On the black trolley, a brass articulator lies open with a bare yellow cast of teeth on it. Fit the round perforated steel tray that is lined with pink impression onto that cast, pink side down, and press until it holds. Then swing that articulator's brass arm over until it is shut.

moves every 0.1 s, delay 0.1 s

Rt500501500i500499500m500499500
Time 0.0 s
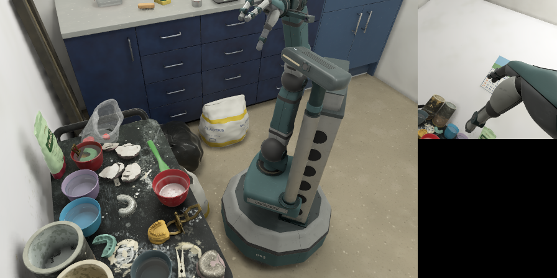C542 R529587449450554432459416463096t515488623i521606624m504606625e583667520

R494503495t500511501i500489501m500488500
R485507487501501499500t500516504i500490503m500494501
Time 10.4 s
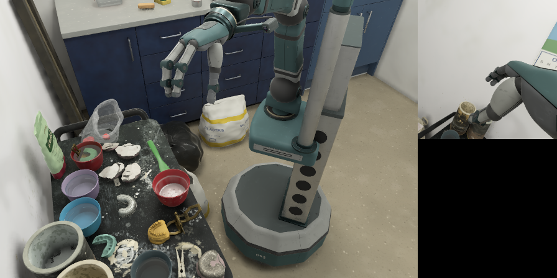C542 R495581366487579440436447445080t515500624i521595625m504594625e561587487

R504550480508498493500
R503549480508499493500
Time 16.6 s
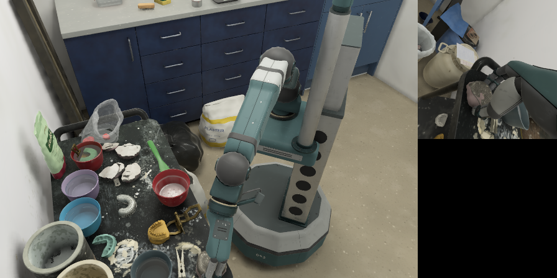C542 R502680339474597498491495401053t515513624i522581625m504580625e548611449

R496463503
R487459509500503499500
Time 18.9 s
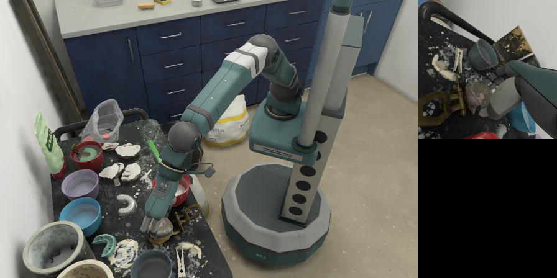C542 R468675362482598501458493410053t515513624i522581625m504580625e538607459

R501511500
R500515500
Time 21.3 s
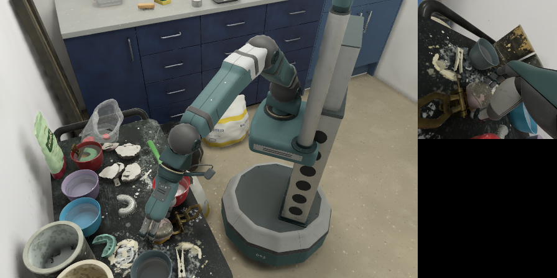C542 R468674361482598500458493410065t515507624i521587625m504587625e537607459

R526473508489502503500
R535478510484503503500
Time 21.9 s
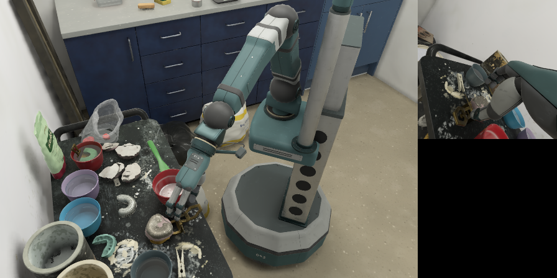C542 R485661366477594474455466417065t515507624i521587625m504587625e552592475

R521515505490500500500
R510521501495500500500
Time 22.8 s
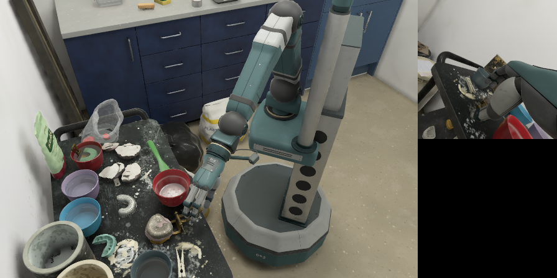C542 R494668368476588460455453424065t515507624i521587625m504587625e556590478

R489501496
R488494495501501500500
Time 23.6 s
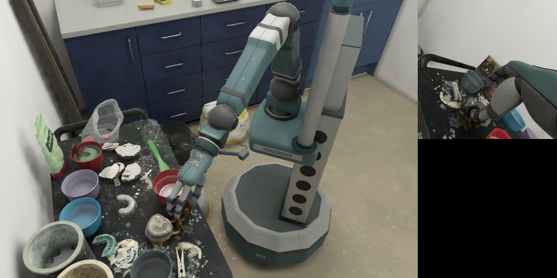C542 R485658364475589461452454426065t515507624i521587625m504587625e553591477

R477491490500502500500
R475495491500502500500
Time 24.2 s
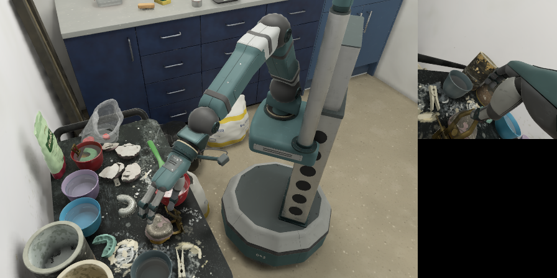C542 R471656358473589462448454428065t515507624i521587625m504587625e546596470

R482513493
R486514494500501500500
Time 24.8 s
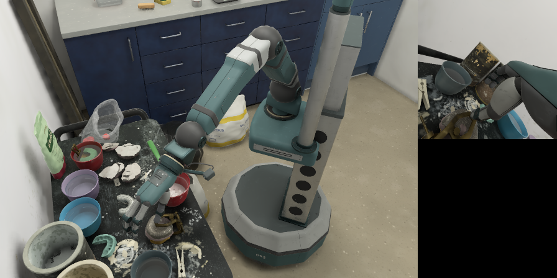C542 R463664354472589463447454429065t515507624i521587625m504587625e540603464

R498508500500500500500
hold
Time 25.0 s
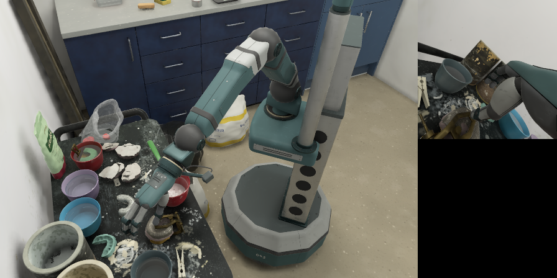C542 R462665354472588463447453430065t515507624i521587625m504587625e539603463

hold
R499504499
hold
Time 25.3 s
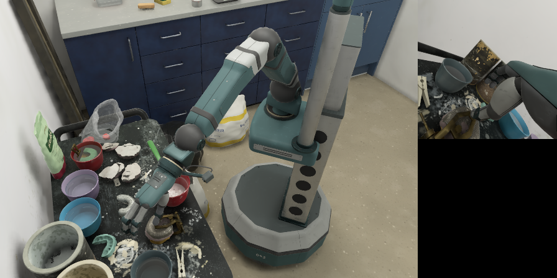C542 R462666354472589463446454429064t515508624i521587625m504587625e539604463

R499502499t500493500i500506500m500506500
R500493500t500486500i500510500m500510500
R501481501t500485499
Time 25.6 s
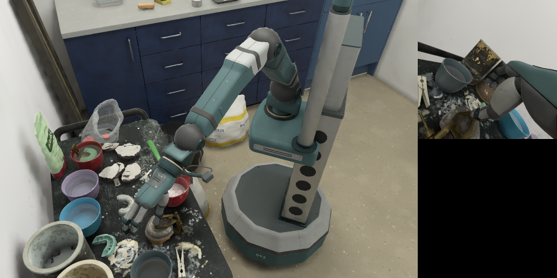C542 R462665354472589463446454429066t515507624i521588625m504588625e539604463

R505467506
R510460513t500499500
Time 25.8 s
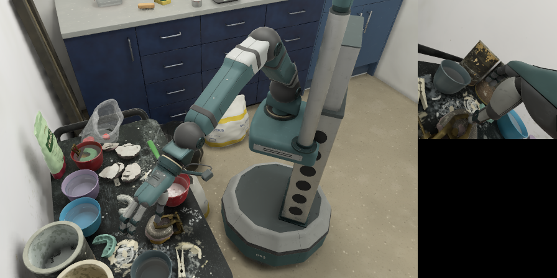C542 R462664354472589463446454429080t515499625i521594626m504594626e540603464

R515461518t500503501
R516467520
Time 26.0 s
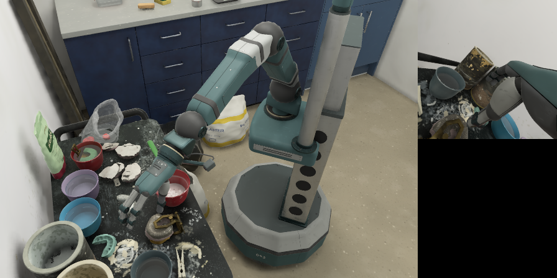C542 R464654357472589463446454429088t515493624i521597625m504596625e542599467

R513476517t500502500
R509484512
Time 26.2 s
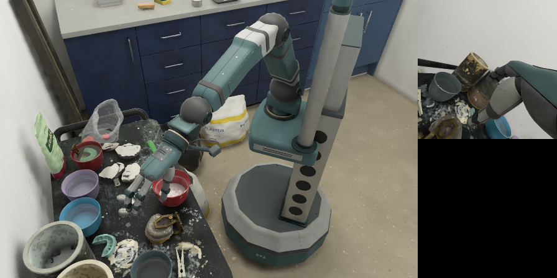C542 R467647361472588463447453430086t515496625i521597625m504597625e546595472

R505492506
hold
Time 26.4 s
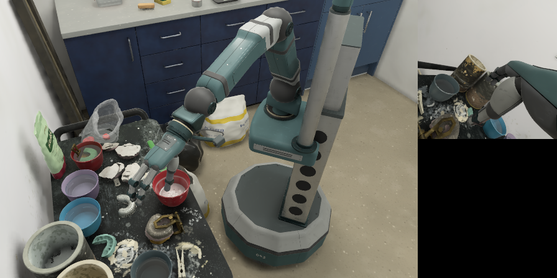C542 R469644364472588463446453430085t515497624i521597625m504597625e548593475

hold
hold
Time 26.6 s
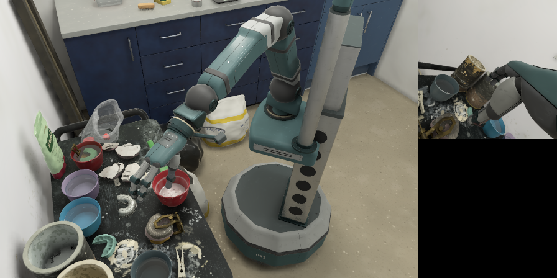C542 R469643364472589463446454429085t515497624i521597625m504597625e549593476

hold
hold
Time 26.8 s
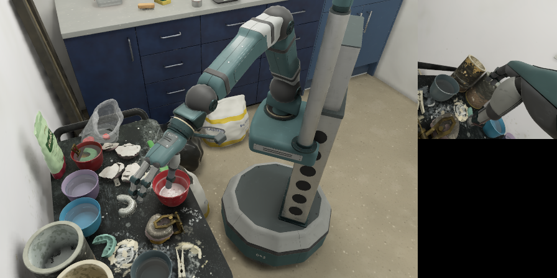C542 R469643364472589463446454429085t515496624i521597625m504597625e549593475

hold
hold
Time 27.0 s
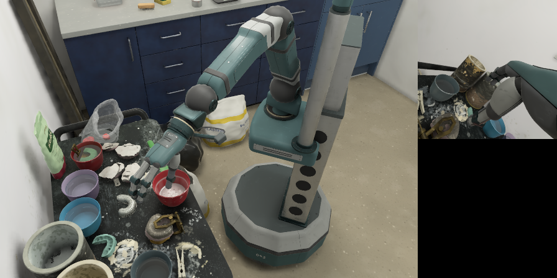C542 R469643364472589463446454429085t515496624i521597625m504597625e549593475

hold
hold
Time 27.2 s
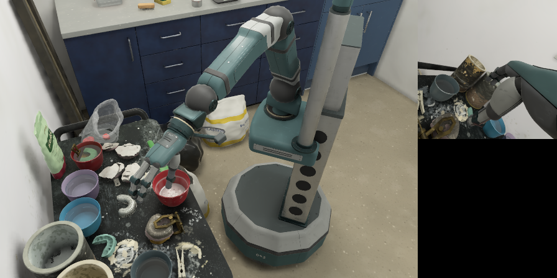C542 R469643364472589463446454429085t515496624i521597625m504597625e549593475

done
